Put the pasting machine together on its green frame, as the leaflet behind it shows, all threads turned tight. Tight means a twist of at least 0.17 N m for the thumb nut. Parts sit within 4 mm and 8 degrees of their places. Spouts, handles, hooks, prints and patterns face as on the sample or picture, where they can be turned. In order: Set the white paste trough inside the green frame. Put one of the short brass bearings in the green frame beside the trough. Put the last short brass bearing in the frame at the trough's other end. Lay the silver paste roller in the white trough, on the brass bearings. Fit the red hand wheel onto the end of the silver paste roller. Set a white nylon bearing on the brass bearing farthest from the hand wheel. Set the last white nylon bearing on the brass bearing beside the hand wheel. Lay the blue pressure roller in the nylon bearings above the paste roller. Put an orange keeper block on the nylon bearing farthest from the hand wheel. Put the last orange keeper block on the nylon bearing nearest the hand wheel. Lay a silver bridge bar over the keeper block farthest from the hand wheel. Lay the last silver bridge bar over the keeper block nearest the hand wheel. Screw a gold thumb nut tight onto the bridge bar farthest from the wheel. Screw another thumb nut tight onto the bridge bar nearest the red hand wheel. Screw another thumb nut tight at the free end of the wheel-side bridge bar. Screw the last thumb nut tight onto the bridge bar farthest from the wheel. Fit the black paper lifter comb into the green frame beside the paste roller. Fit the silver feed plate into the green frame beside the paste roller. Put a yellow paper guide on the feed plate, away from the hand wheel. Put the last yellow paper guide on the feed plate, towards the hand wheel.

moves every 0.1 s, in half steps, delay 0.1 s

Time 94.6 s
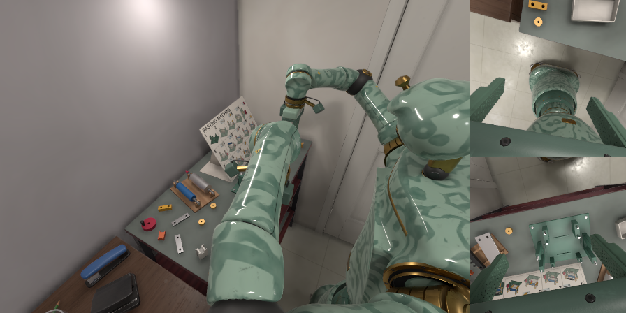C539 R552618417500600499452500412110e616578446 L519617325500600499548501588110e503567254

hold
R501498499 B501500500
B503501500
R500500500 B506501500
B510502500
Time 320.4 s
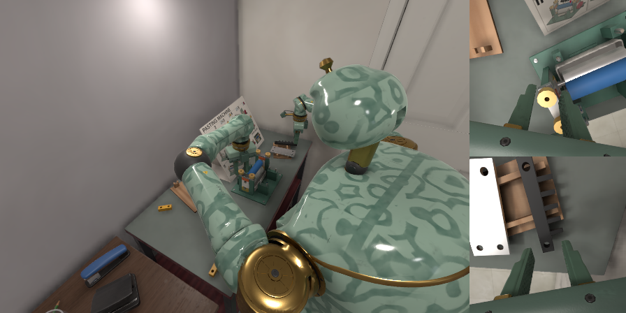C539 R580672492499600500522501598038e623612434 L505657412499600499588501547032e473593348

L500498497500388500500
L501498498500430500500
L501498498500484500483
L500500500500546500500
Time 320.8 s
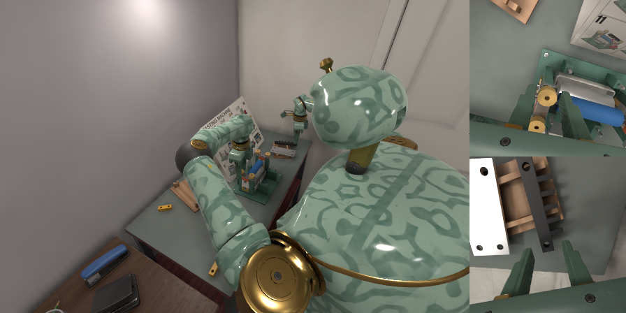C539 R580672492499600500522501598038e623612434 L505657412499600499543501590032e475587348

L500500500500594500500
L500500500501616498500
L502500501501622498500
L502500501500622500500
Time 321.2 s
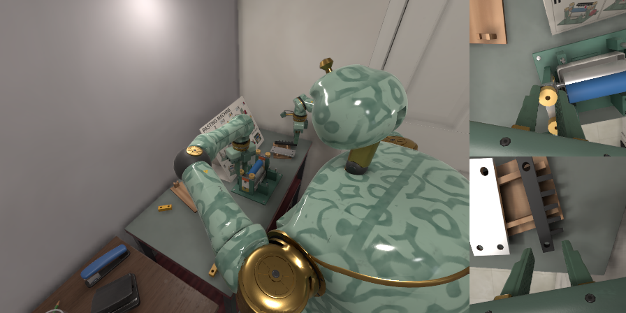C539 R580672492499600500522501598038e623612434 L505657412499600499590501543022e474592347

L502500501498620499504
L502500501498620499500
L502500501498620499500
L503500500498620499500
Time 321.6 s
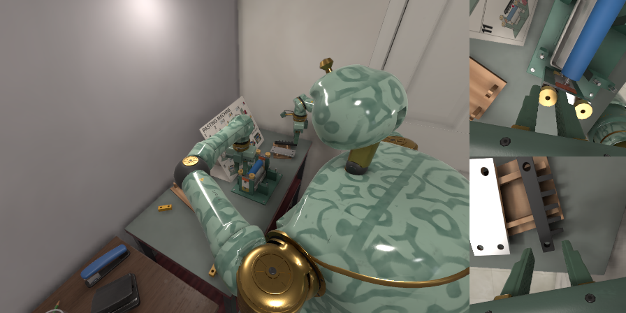C539 R580672492499600500522500598038e623612434 L505657412499600500590501457022e472599347

L503500500498622499500
L503500500498622499500
L503500500498620499500
L503500500497620500500
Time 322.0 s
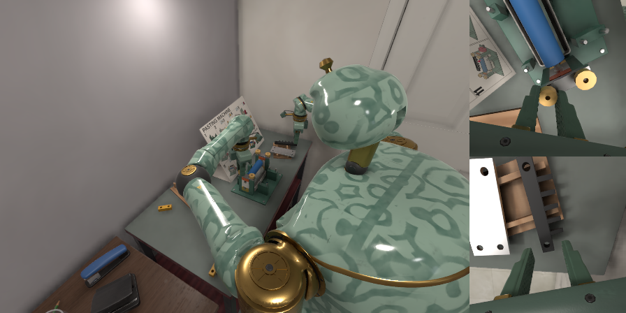C539 R580672492499600500522500598038e624612434 L505657412499600501522501403022e472606347

L503500500497620500500
L504500498499622502500
L504500498499622502500
L504500498499620502500
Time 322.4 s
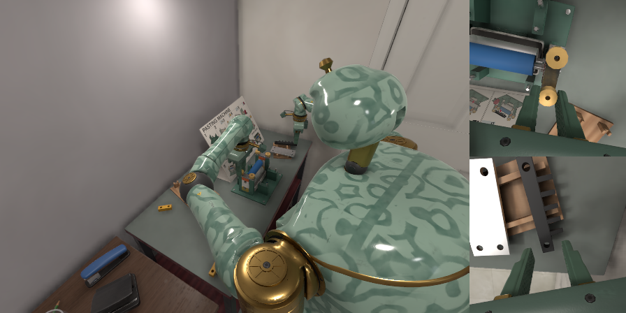C539 R580672492499600500522501598038e624612434 L505657412500600501438501422022e473612347

L504500498499612502500
L503500497499572502500
hold
hold
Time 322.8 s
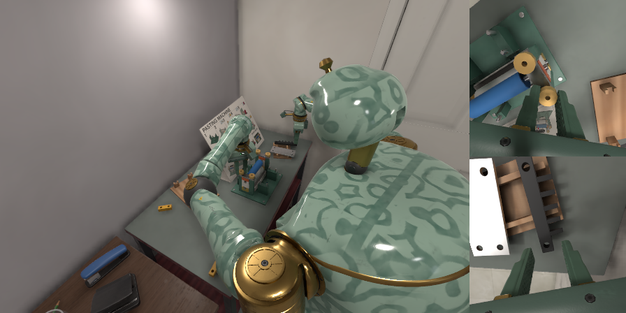C539 R580672492499600500522501598038e624612434 L505657412501600501403501474022e475617347

hold
L501498498500500500500
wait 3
L501500498499452502510
L503500497499402502500
L504500498499382502500
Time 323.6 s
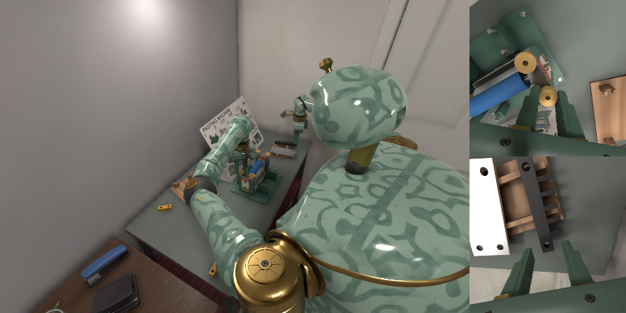C539 R580672492499600500522501598038e623612434 L505657412500600501408501462028e475616347

L500498500500380500500
L498498499500380500500
L498500499500382500500
L500500500500382500500
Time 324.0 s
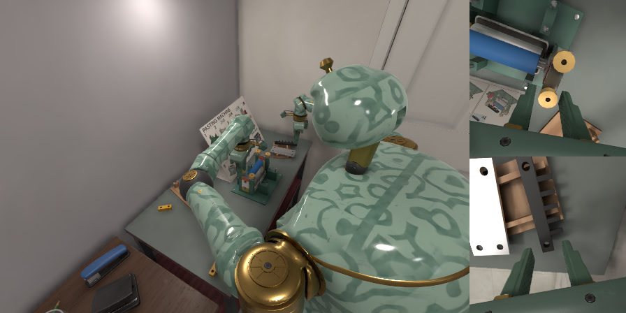C539 R580672492499600500522501598038e624612434 L506657412499600500472500404032e473609347

L500498500500380500500
L500498500500380500500
L500498500500380500500
L501498498500382500500
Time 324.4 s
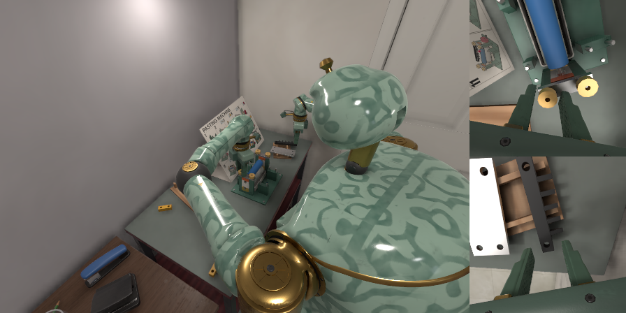C539 R580672492499600500522501598038e624612434 L505658412499600500557500418032e473603347

L501498498500382500500
L501498498501382498500
L498498499502380501500
L498498499500380500500
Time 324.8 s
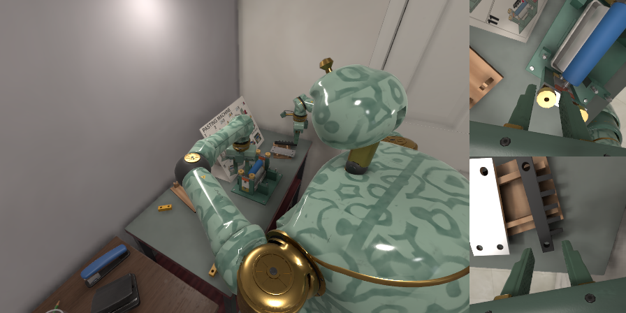C539 R580672492499600500522501598038e623612434 L506658412500600500600500493032e473596347

L501498498501382498500
L501498498500382500500
L500498497500388500500
L498498499500430500500
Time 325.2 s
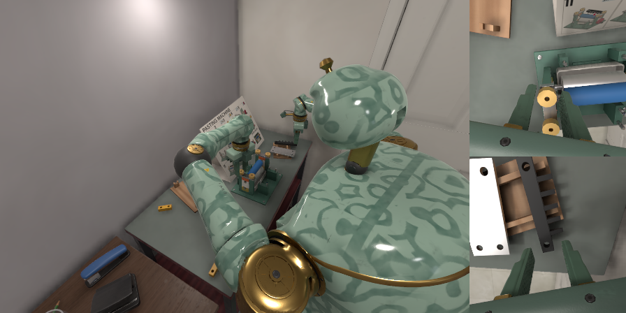C539 R580672492499600500522501598038e624612434 L505658412499600499568501573032e474590348

L500498500500484500483
L501500498500544500500
L501500498500588500500
L503500500501608498500
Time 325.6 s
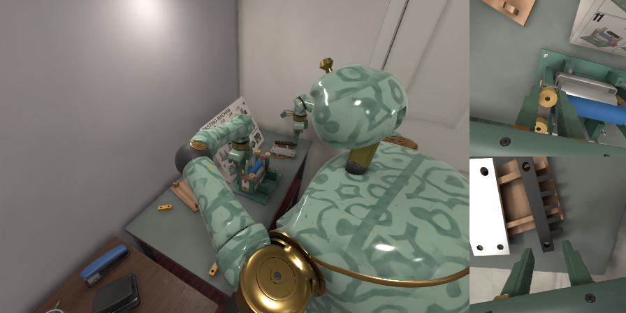C539 R580672492499600500522500598038e623612434 L505657412499600499555501584022e475588348

L503500500501612498500
L503500500500612500500
L503500500498612499504
L503500500498612499500
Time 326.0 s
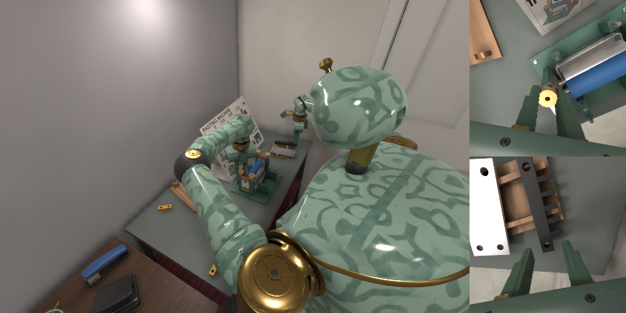C539 R580672492499600500522501598038e623612434 L505657412499600500598501518022e473595347

L503500500498612499500
L501500498498612499500
L501500498498610499500
L501500498498610499500
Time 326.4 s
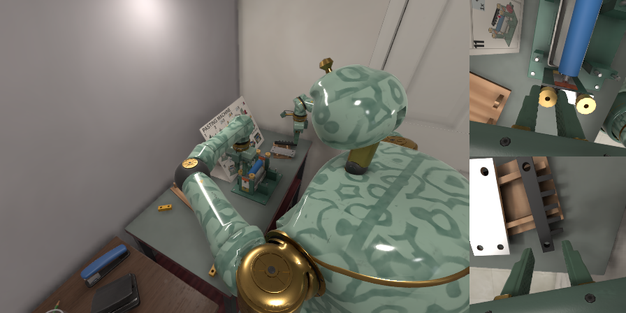C539 R580672492499600500522501598038e623612434 L505657412499600501580501440022e472602347

L503500500497612500500
L503500500497612500500
L503500500497610500500
L501500498499610502500
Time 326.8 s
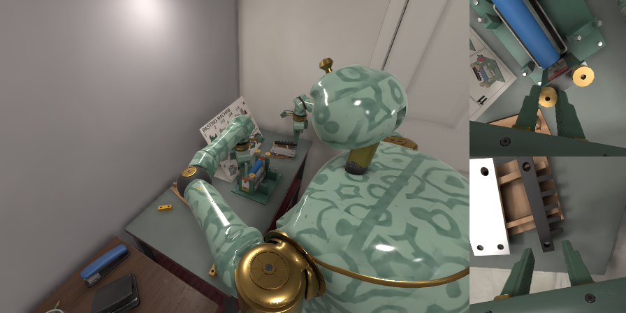C539 R580672492499600500522500598038e623612434 L506657412500600501510501400022e473608347

L501500498499610502500
L501500498499610502500
L501500498499610502500
L501500498499612502500
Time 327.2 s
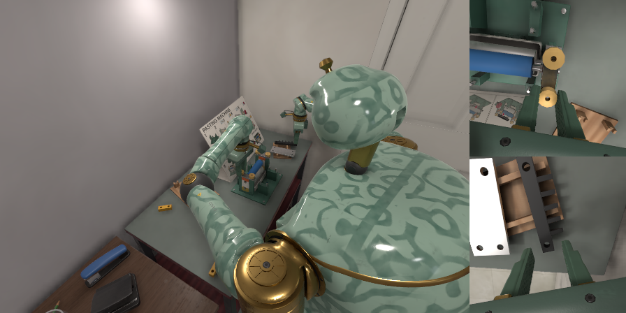C539 R580672492499600500522501598038e624612434 L506657412500600501434501425022e474613347

L501500498499608502500
L503500500499584502500
L503500500499558502500
L503500500499546502500
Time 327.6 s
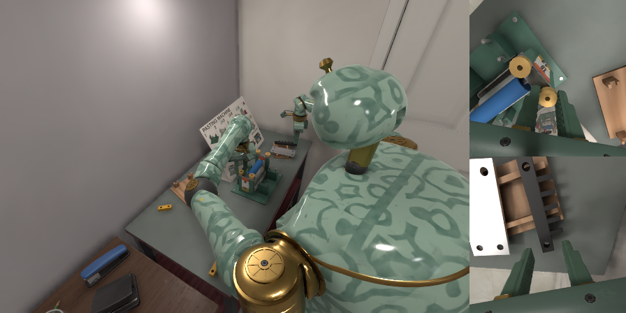C539 R580672492499600500522501598038e624612434 L505657412501600500400501490022e476618347

L503500500502542501500
L503500500502526501500
hold
hold
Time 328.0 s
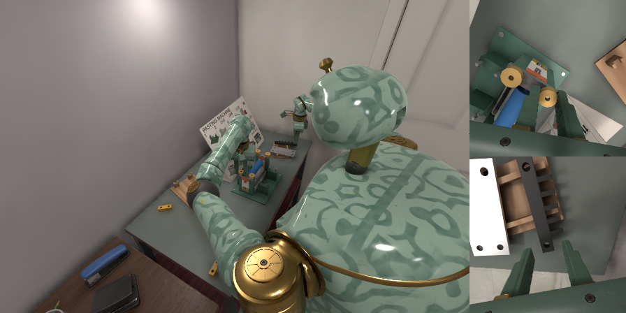C539 R580672492499600500522501598038e623612434 L505657412501600500402501518022e477619347

L503500500500452500510
L503500500500410500500
L500500500500430503500
L498498499502476501483
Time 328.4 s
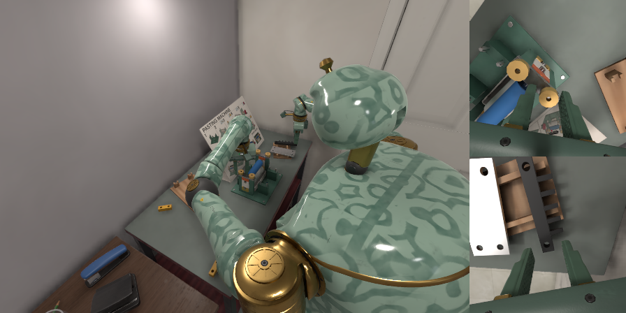C539 R580672492499600500522501598038e624612434 L506657412501600500401501486032e476617347

L500498497500512500500
L504498498500534500500
L503498500500542500500
L501498498500542500500
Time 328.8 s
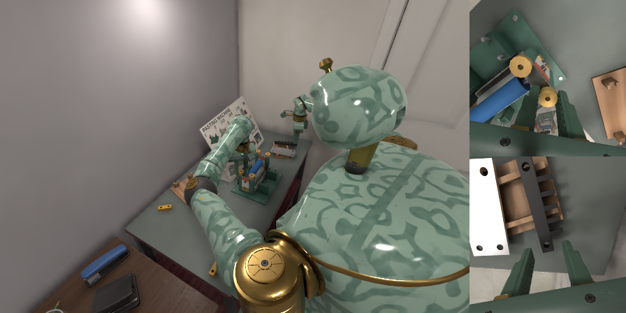C539 R580672492499600500522501598038e624612434 L505657412500600500401500486023e476617347

L501498498500542500500
L501498498500542500500
L501498498500528500500
hold
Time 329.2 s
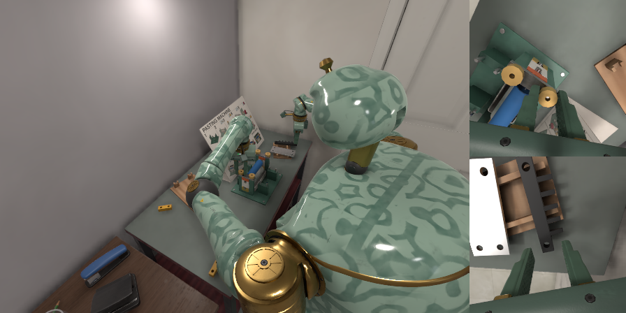C539 R580672492499600500522501598038e624612434 L505657412500600501401500515023e476619347

hold
R500514497 L501498498500504500510
R500526497 L501496498500502500508
R500528497 L500480497500498500500
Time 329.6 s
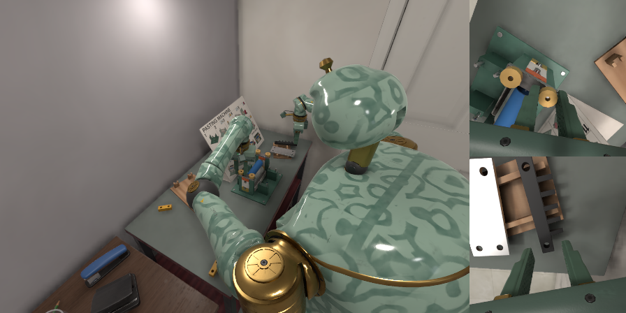C539 R580673492499600500522500598038e623612434 L505657412500600501402500519029e477619347

R501522498500500500471 L493466497500492500500
L477464494500484500500
R498498499 L460470489500476500506
R498478499 L447482483500470500500
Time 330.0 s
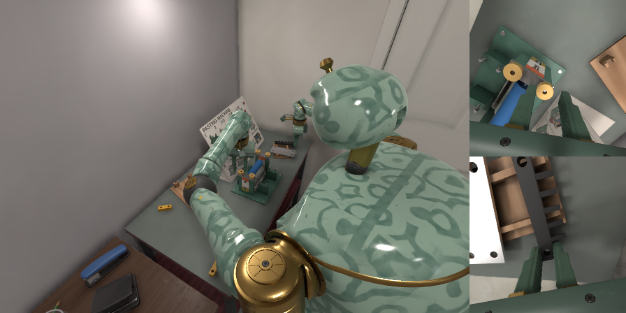C539 R580678492499600500522501598016e623614434 L503652411500600501401499513031e474615347

R498452499 L438494481500466500500e462498474
R501422498 L437504480500464500500
R500406497 L440510482500462500500
R493412492500506500500 L444512483500462500500
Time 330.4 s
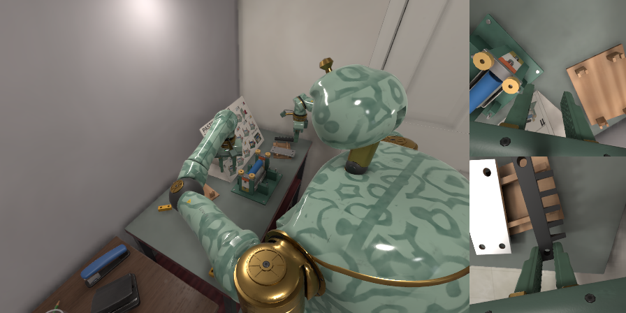C539 R580669492499600500522500598016e624610434 L491650408500600501401500488037e466613341

R483430483498516499500 L447514483500464500500
R464448466498526499500 L448514484500464500500
R446462449500532500500 L450512486500464500500
R440476444500536500500 L450510486500464500500
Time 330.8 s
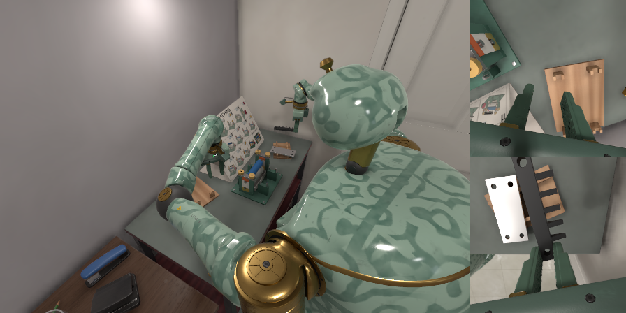C539 R576653488499600499532501595016e625604434 L479653405500600501408500461037e460614336

R438486443499538502500 L453512485500464500500
R440492444499538502500 L453512485499464502500
R444494448500538500500 L453512485500464500500
R448494450500538500500 L452510487500464500500
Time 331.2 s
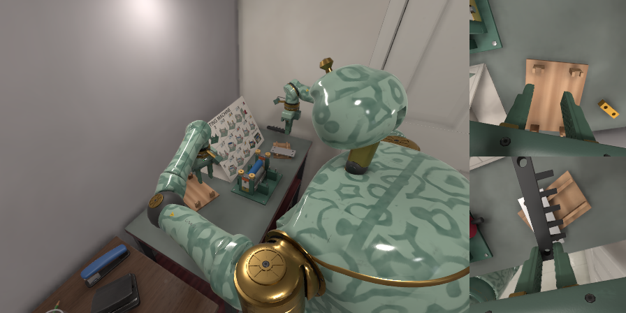C539 R563650476499600500557501582016e622604435 L468656402500600500422500438037e455614331

R446496452500538500500 L452510487500462500500
R448496453499538502500 L453510485502462501500
R451496453499538502500 L453512485502464501500
R451496453500538500500 L453512485500464500500
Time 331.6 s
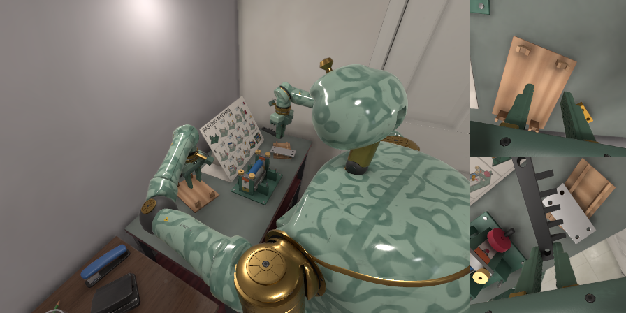C539 R552649466500600500578500562016e616606436 L458659399500600500443500418037e452615327

R452496454500538500500 L450512486500464500500
R452496454500538500500 L448514484500464500500
R451496456500538500500 L448514484500464500500
R449496454500536500500e460500501 L448516484500464500500
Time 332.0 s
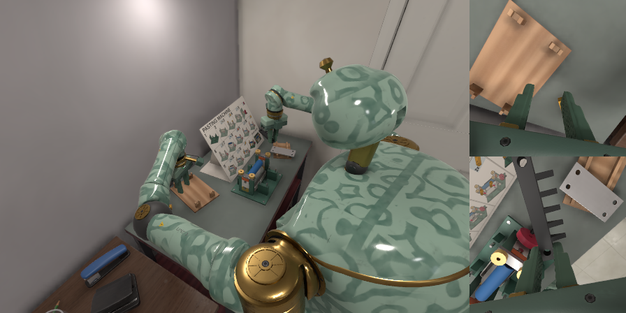C539 R541648456500600500593500538016e609608436 L447662396500600500467500406037e450615324

R451496453499536502500e460492501 L446518485500464500500
R451494453499538502500e460494499 L444524483502464501500
R449494454500540500500e454496496 L444528483502464501500
R448494450500538500500e450498496 L451536484500468500500
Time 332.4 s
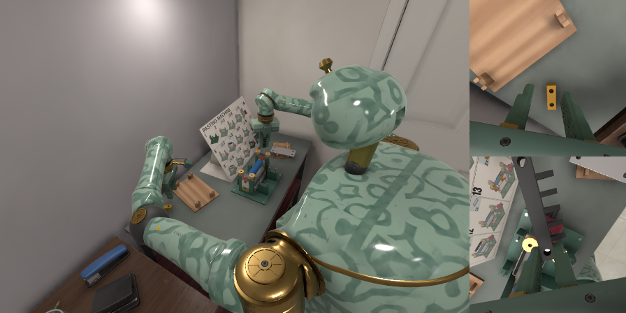C539 R530648446500600499599500511016e600608437 L435666393500600500494500400037e448616321

R446496449500538500500e449496493 L460542489500472500500
R444498448500538500500e446494490 L477540494500480503500
R443498446500538500500e443498488 L493530497500488503500
R440504444500538500500e440500485 L498516499
